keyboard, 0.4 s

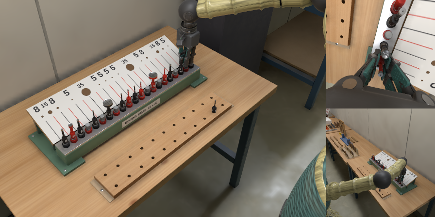R 101 913 1215, 0 100 0, -70 0 72, 13. Base. Camera 1043, 0 70 71, 100 0 0

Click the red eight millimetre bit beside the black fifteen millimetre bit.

> f10 s1 x13
